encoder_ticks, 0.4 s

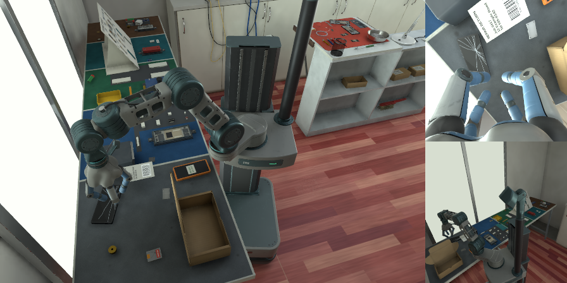R joints 42 15 26 81 0 74 -89, 415 -471 144, 0 1 -100, 85 53 0, 40, tips 0 -30 158, 30 0 158, 0 30 157, -30 0 158. Torso joints 580. Base. Camera 945 -125 933, -70 -3 -71, -3 100 0
2525,2222,2341,2967,2046,2891,1032,40,0,-30,158,30,0,158,0,30,157,-30,0,158,580,0,0,2048

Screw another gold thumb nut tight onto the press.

2543,2091,2515,2797,2044,2883,652,40,0,-30,158,30,0,158,0,29,157,-30,0,157,580,0,0,2048
